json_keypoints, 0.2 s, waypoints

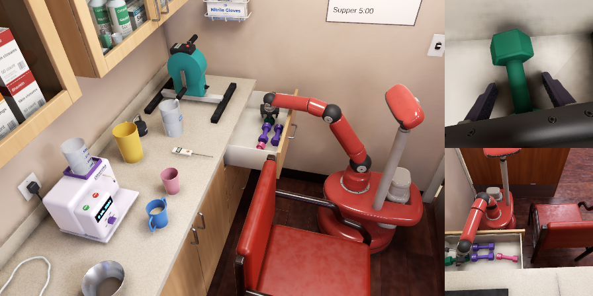R 621 -175 707, 9 -48 -87, -98 -19 0, 74. Camera 292 1525 1969, 27 -70 -66, -95 -31 -7
{"arm": {"points": [610.1, -116.4, 811.2, 667.5, -165.5, 706.8, 574.9, -183.5, 706.9]}}

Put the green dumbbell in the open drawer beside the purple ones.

{"arm": {"points": [609.8, -117.0, 831.5, 680.0, -162.9, 726.8, 562.4, -186.3, 726.9]}}
